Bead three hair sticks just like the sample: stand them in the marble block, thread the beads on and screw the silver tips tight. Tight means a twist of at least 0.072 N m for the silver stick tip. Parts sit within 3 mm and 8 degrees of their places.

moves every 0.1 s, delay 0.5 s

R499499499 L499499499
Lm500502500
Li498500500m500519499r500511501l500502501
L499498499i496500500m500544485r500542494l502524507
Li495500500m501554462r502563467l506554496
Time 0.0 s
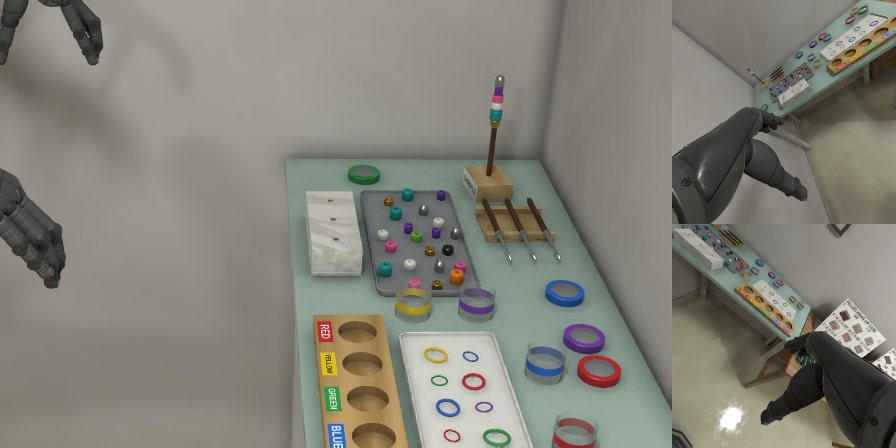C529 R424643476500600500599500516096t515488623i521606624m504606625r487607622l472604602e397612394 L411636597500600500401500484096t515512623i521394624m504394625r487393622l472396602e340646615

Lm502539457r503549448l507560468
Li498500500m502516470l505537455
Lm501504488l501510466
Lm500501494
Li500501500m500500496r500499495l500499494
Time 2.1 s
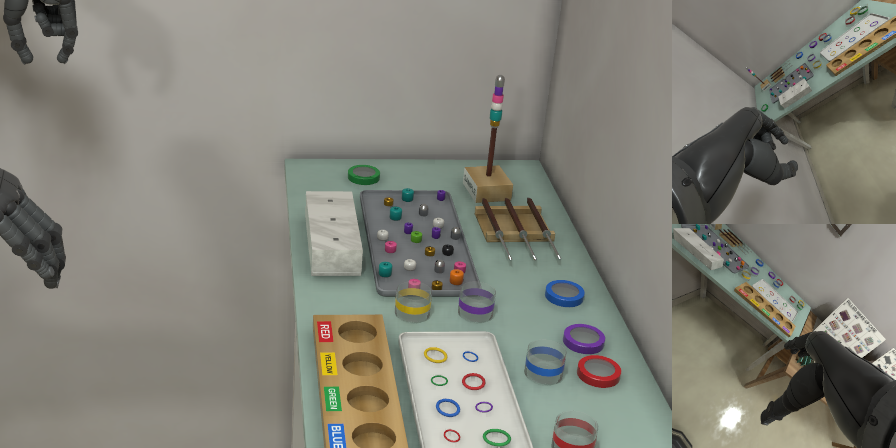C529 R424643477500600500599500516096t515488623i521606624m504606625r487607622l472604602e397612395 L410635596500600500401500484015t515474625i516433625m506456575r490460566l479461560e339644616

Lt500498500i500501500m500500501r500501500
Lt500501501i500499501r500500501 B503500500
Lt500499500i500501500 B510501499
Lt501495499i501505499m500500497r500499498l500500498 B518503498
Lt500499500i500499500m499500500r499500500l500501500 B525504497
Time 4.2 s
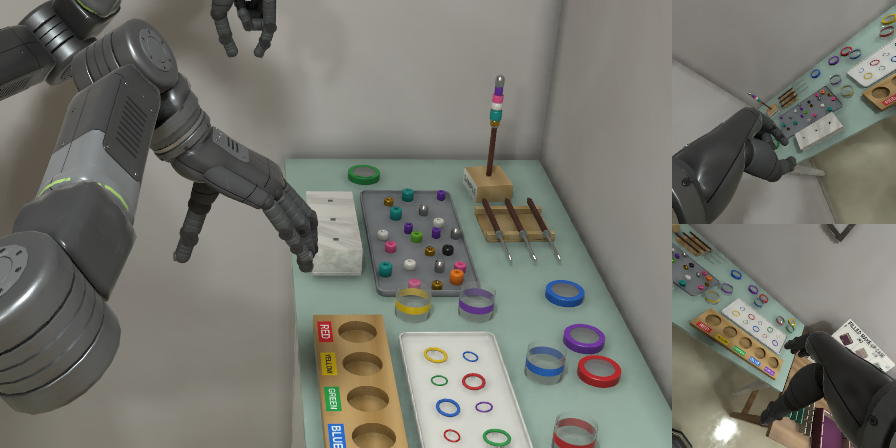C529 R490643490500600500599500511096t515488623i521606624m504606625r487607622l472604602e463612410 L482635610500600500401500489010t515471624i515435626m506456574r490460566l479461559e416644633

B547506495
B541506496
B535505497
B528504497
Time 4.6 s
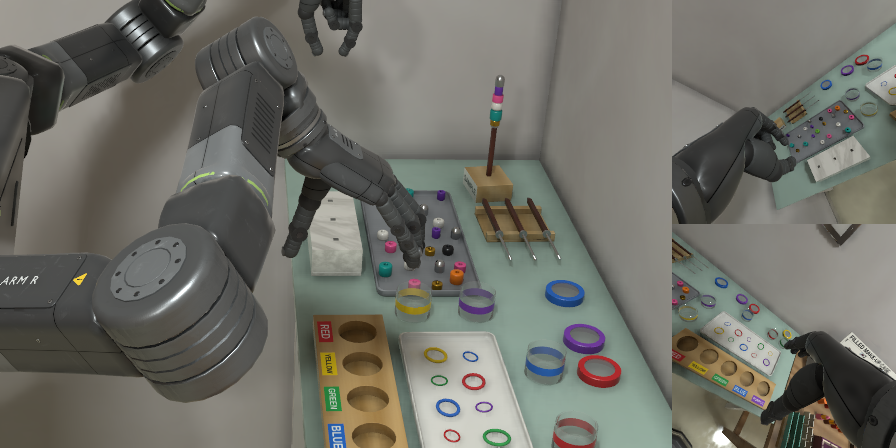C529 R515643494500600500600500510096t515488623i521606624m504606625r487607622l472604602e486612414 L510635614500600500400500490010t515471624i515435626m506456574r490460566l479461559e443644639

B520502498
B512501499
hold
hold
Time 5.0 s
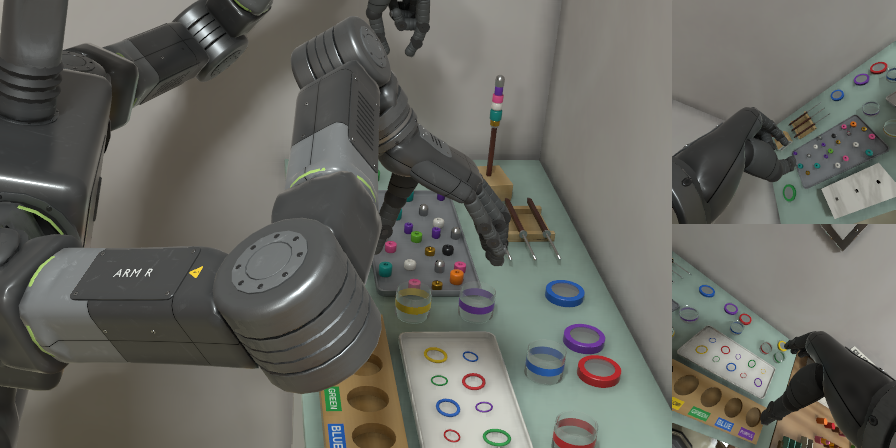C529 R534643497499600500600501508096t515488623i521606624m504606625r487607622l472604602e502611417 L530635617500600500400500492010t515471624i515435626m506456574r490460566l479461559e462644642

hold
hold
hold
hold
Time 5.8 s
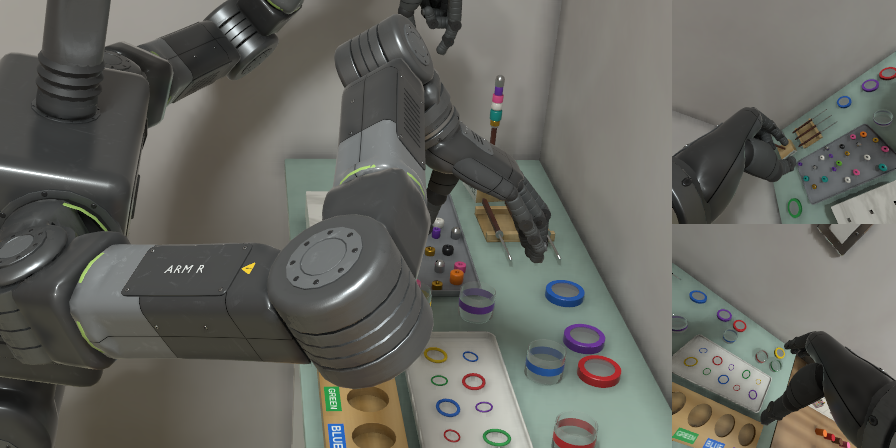C529 R541643498500600500600500508096t515488623i521606624m504606625r487607622l472604602e508612418 L537635618500600500400500492010t515471624i515435626m506456574r490460566l479461559e469644643

R498483499500500499500e503501504 L498482499500500499500e505491493
R498477499e502496505 L498476499e504486492
R499481499e500494504 L498480498e503486492
R500490499500500501500e502500504 L500490499500500501500e504495493
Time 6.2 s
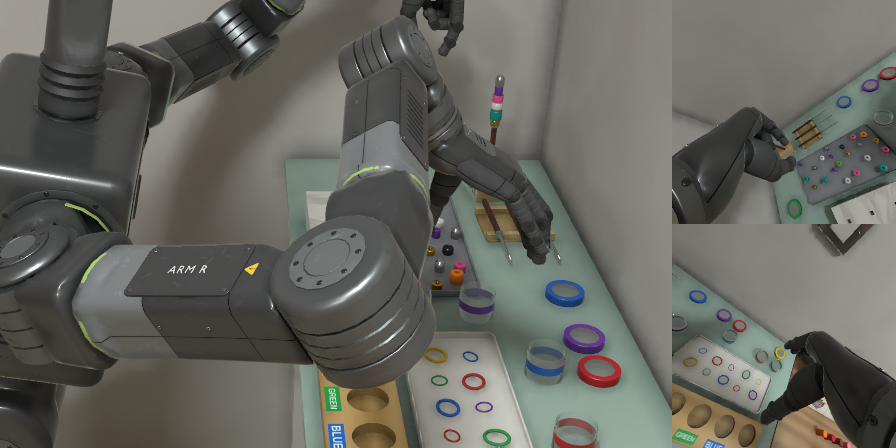C529 R541643498500600500600500508096t515488623i521606624m504606625r487607622l472604602e508612418 L538635618500600500400500492010t515471624i515435626m506456574r490460566l479461559e469644643

R502498499e503505503 L502498499e506499494
hold
R500500499
hold
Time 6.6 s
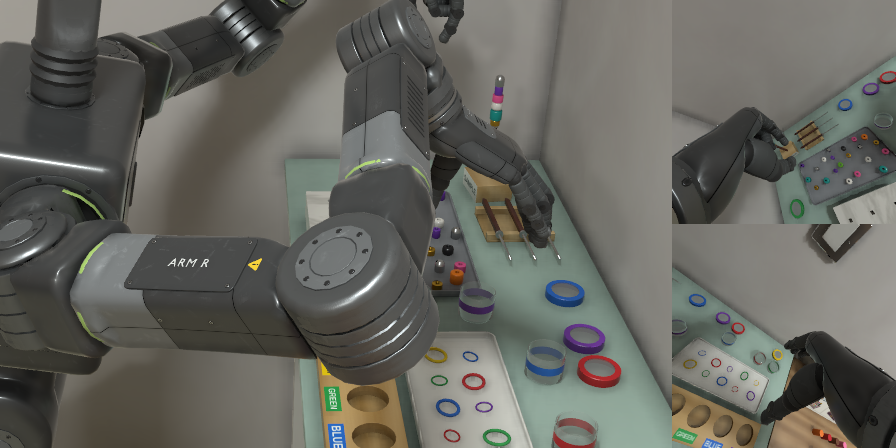C529 R541636497501600500600499508096t515488623i521606624m504606625r487607622l472604602e508610420 L537628618501600500400501492010t515471624i515435626m506456574r490460566l479461559e470639641

hold
hold
L500499498501500500500
L503501496
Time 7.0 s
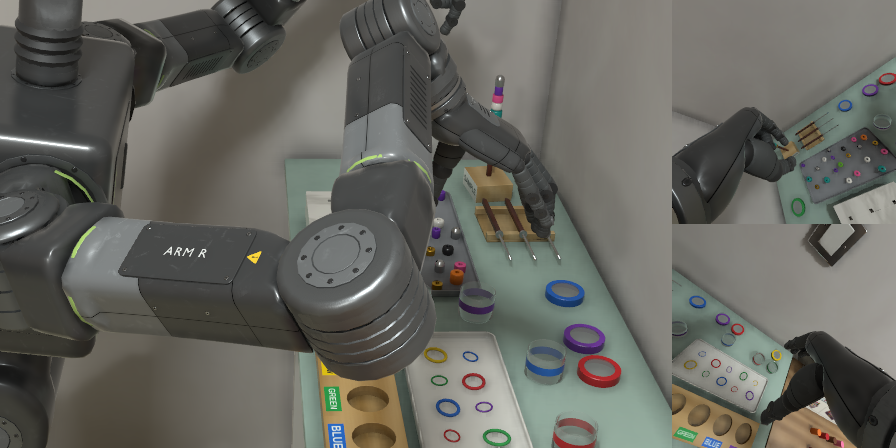C529 R542636498499600500600501508096t515488623i521606624m504606625r487607622l472604602e509612420 L538627618499600499400499492010t515471624i515435626m506456574r490460566l479461559e471640639

L505502493501500501500
L508504490501500501500e504497498
L512506488502500501500e504495498
L515509485503501501500e505494497
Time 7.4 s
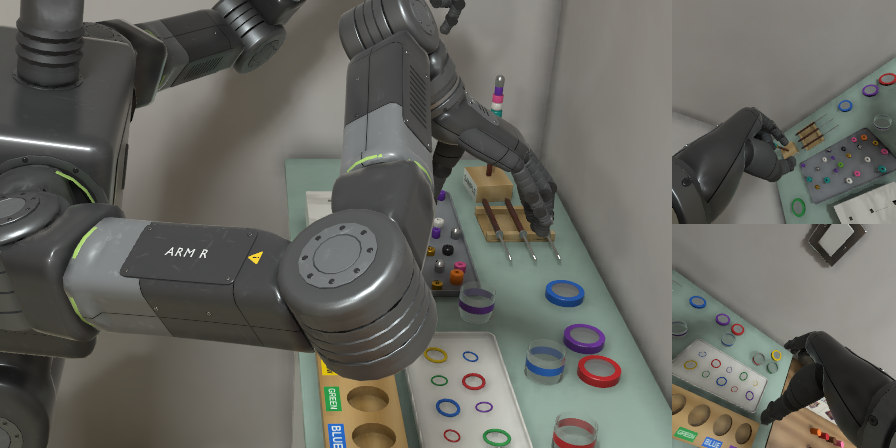C529 R541636498500600500600500508096t515488623i521606624m504606625r487607622l472604602e509611420 L538627618500600500400500492010t515471624i515435626m506456574r490460566l479461559e471640639

L517511483503501501500e508494495
L519514480504501501500e509493495
L520517479505500502500e510492494
L521519478506500502500e509491494
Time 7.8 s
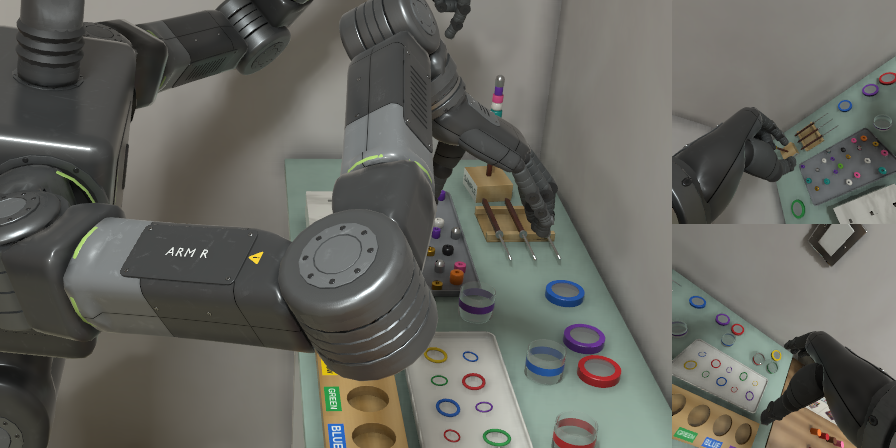C529 R541636498500600500600500508096t515488623i521606624m504606625r487607622l472604602e509612420 L541629616499600501400499492010t515471624i515435626m506456574r490460566l479461559e473639638

L521521478506500501500e510490493
L521524478507501501500e510490493
L521526480508500501500e512489491
L520527482508500501500e511487491
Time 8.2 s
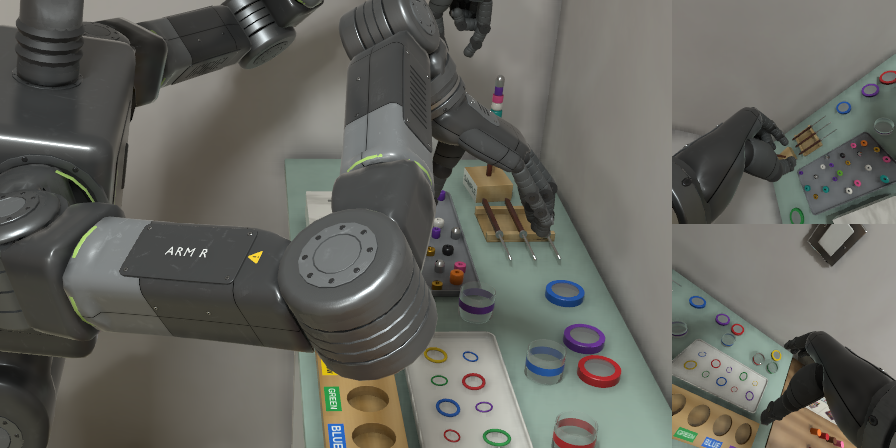C529 R541636498500600500600500508096t515488623i521606624m504606625r487607622l472604602e509612420 L548634609496600506400497493010t515471624i515435626m506456574r490460566l479461559e477636636

L519529486509500500500e509486492
L517529490509500500500e507485493
L515529493510500500500e509485491
L514529498511500499500e507485492
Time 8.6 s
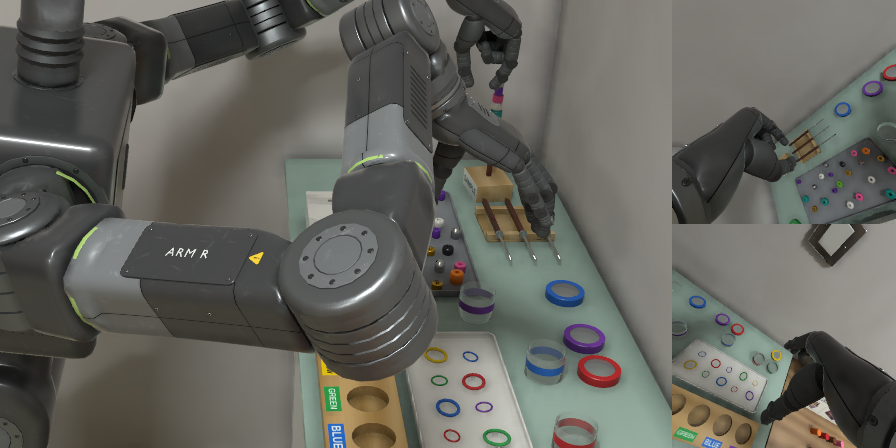C529 R541636497500600500600500508096t515488623i521606624m504606625r487607622l472604602e509612420 L557643602493599515400494493010t515471624i515435626m506456574r490460566l479461559e481632633

L513529503511500499500e507486492
L511527508511500499500e506485492
L509525511511500499500e506486492
L507521515511500499500e504485493
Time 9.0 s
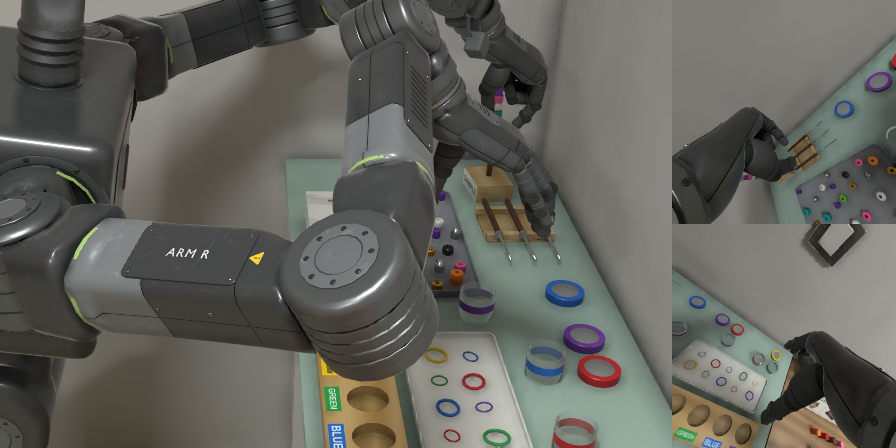C529 R541636497500600500600500508096t515488623i521606624m504606625r487607622l472604602e509611420 L564655597492596527400494492010t515471624i515435626m506456574r490460566l479461559e485626630

L505518518510500499500e504486493
L505515520509500499500e502485494
L504512521509500499500e503486493
L502510521508500499500e503489494
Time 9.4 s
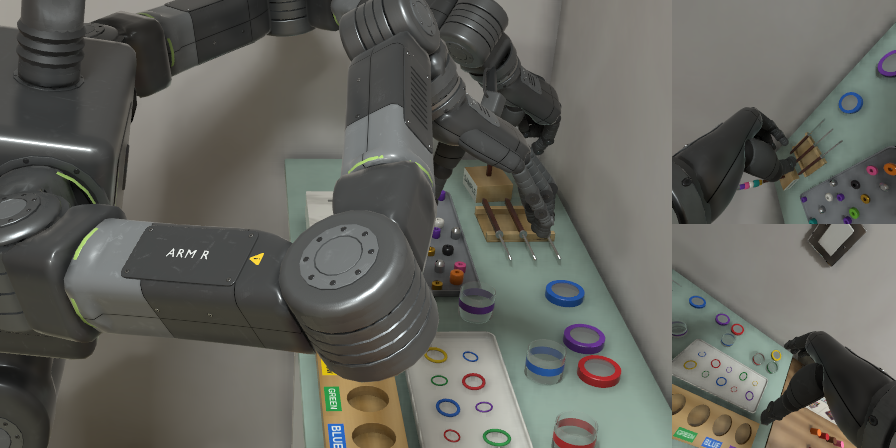C529 R541636497500600500600500508096t515488623i521606624m504606625r487607622l472604602e509611420 L570667600492591541400495491010t515471624i515435626m506456574r490460566l479461559e487620627

L502507520507499499500e502491495
L501505518506499499500e501492496
L500503515505500499500e501491496
L499501512504500499500e500492497
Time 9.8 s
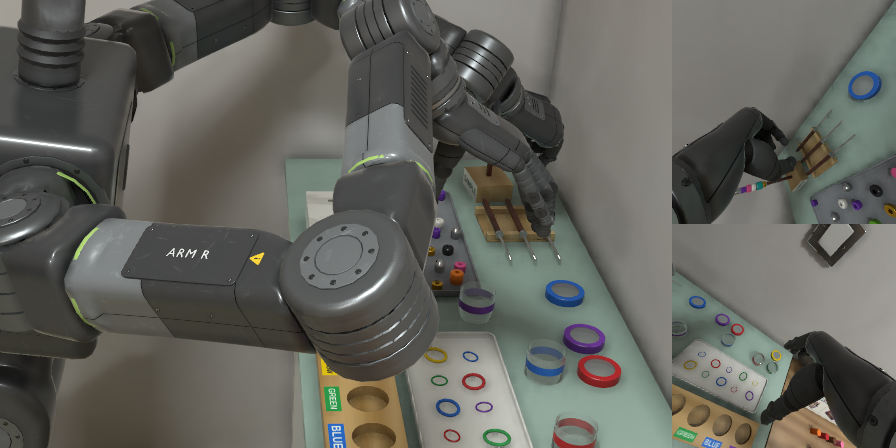C529 R541636497500600500600500508096t515488623i521606624m504606625r487607622l472604602e509611420 L572674608493584553400497491010t515471624i515435626m506456574r490460566l479461559e488614625

L499500508503500499500
L500499504
L499499501501500500500
hold
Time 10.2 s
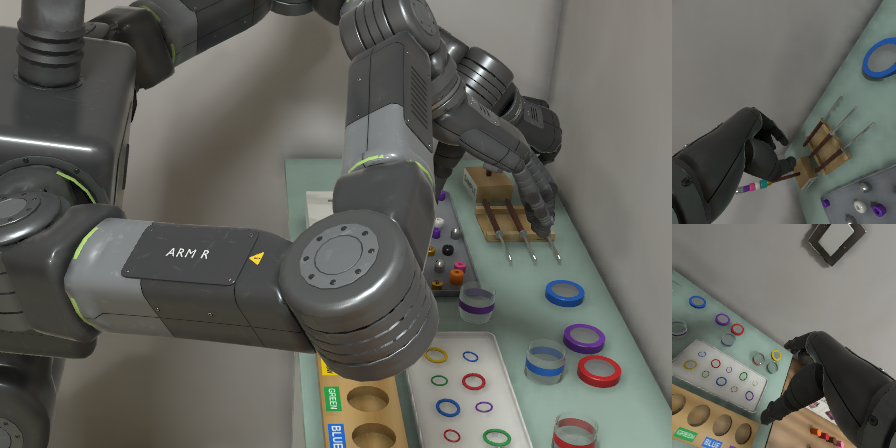C529 R541636497500600500600500508096t515488623i521606624m504606625r487607622l472604602e509611420 L573677616493579561401499489010t515471624i515435626m506456574r490460566l479461559e488610623

hold
hold
L503500500
L507503500e505508497
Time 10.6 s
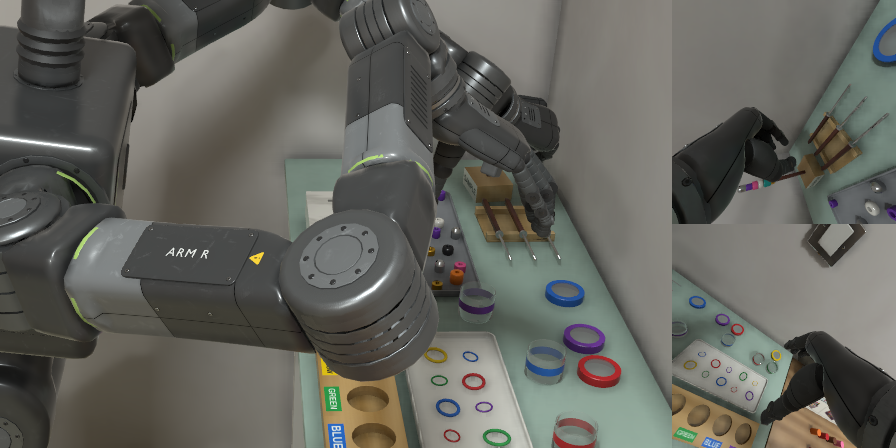C529 R541636497500600500600500508096t515488623i521606624m504606625r487607622l472604602e509611420 L573677619494577564401500490010t515471624i515435626m506456574r490460566l479461559e488609623

L515513501e511520494
L521523502e515524489
L525531502e519527483
L523532501e519524480
L516526500
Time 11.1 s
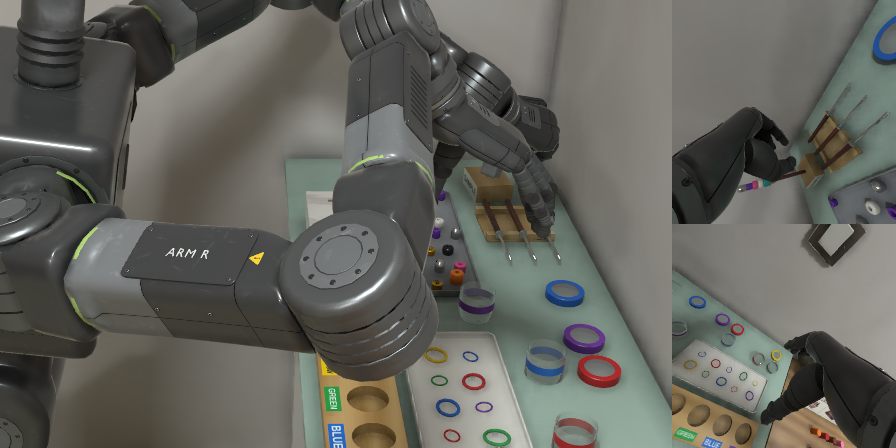C529 R541636497500600500600500508096t515488623i521606624m504606625r487607622l472604602e509611420 L574677620493577564401500489010t515471624i515435626m506456574r490460566l479461559e488609623

L508517500
L502507500
hold
hold
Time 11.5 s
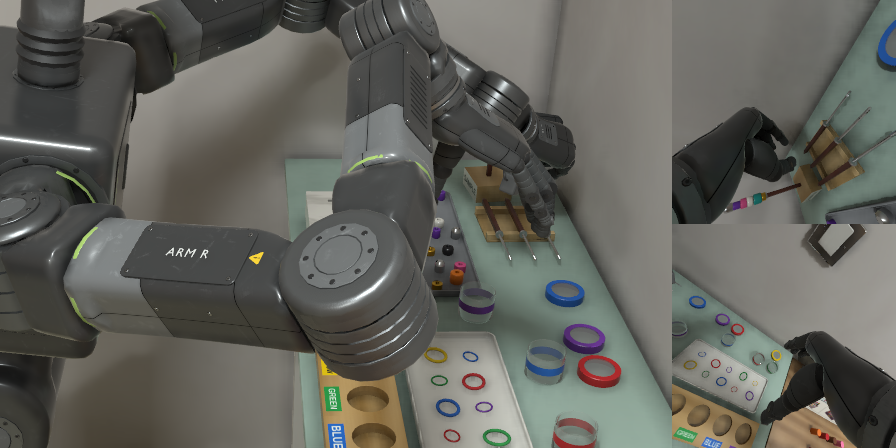C529 R541636497500600500600500508096t515488623i521606624m504606625r487607622l472604602e509611420 L583687621493577564401499489010t515471624i515435626m506456574r490460566l479461559e496620617

hold
hold
L499499500
hold
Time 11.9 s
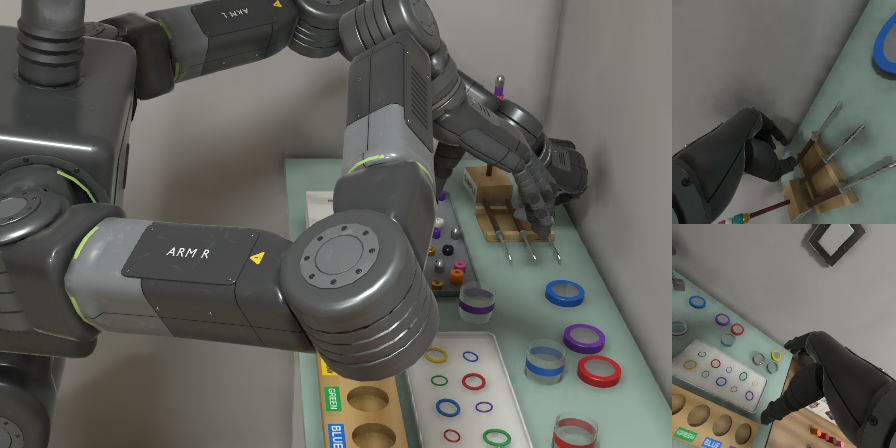C529 R541636497500600500600500508096t515488623i521606624m504606625r487607622l472604602e509611420 L586694621493577564401500489010t515471624i515435626m506456574r490460566l479461559e498623615

L499499501
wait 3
L499503499
L499509499
L498517499e501518500
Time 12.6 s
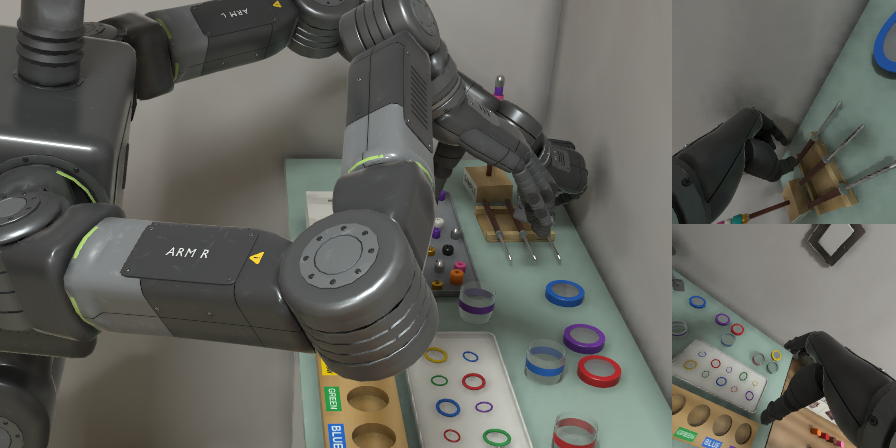C529 R541636497500600500600500508096t515488623i521606624m504606625r487607622l472604602e509611420 L586694621493577564401500490010t515471624i515435626m506456574r490460566l479461559e498623615

L498520499t500497500i501504500
L498518500t500495500i501507500
L500512499t500495500i501507500
Lt500495500i501507500
L499501499t500496500i501507500
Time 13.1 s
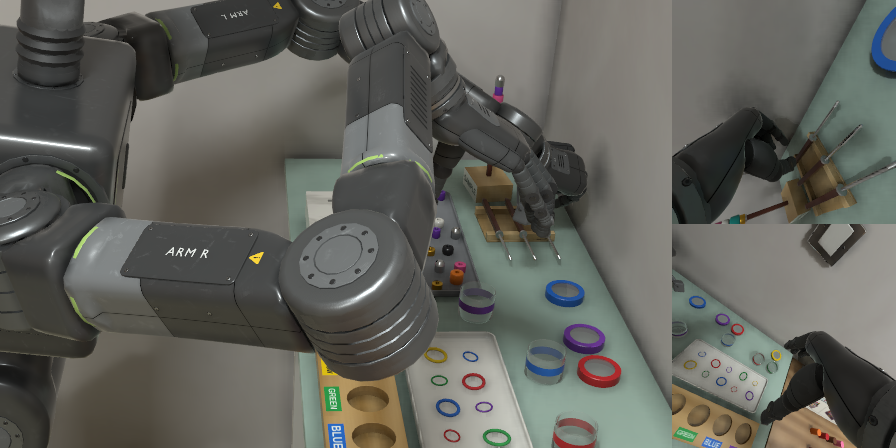C529 R541636497500600500600500508096t515488623i521606624m504606625r487607622l472604602e509611420 L586696621493577564401500490010t515471624i515435626m506456574r490460566l479461559e498626615

Lt500496500i501506499
Lt500498499
Lt501494497i501507497m500500498r500500498l500500499
Lm500500497r500500497l500500497
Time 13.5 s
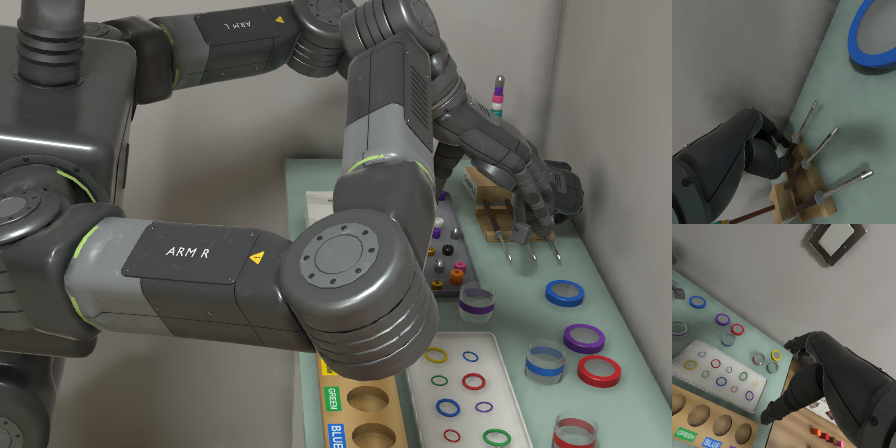C529 R541636497500600500600500508096t515488623i521606624m504606625r487607622l472604602e509611420 L586703621493577564401500489002t515466624i516442626m506456574r490460566l479461559e498631614

Lt501493498m500500497r500500497
Lm500500497r500500497l501499497
hold
Lm500500497r500499497l500499498
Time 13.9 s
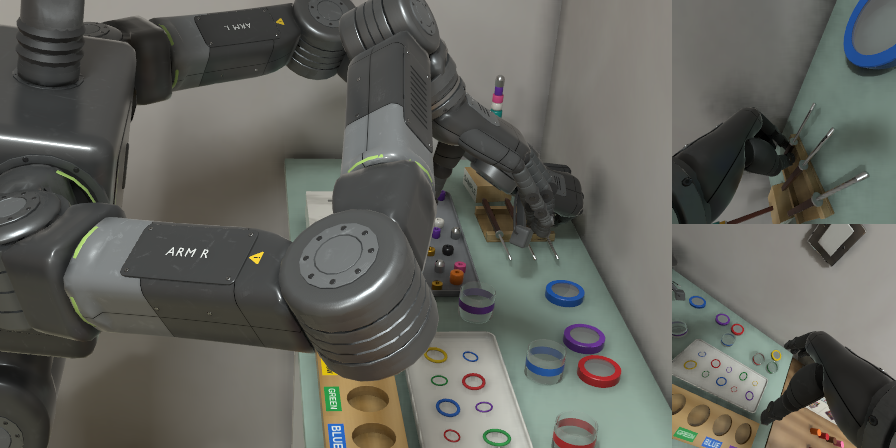C529 R541636497500600500600500508096t515488623i521606624m504606625r487607622l472604602e509611420 L586703621493577564401500490000t515465625i517446626m506456574r490460566l479461559e498631614

hold
L499496500m500500497l500500499
L499491500
L497481499499500500500
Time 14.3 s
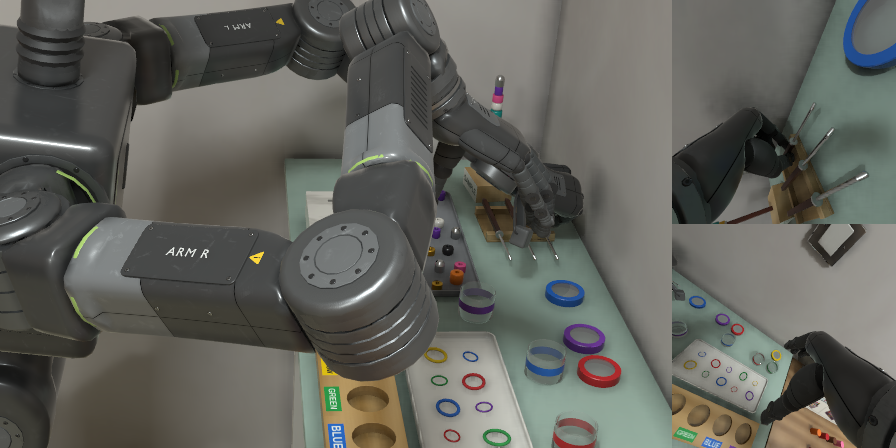C529 R541636497500600500600500508096t515488623i521606624m504606625r487607622l472604602e509611420 L586703621493577564401500490000t515464624i517446626m506456569r490460561l479460555e498631614

L493471498498500500500
L485462496494500499500
L474459492488500499500e476474529
L466461491483499498500e469476534
L465468491481499498500e466482533
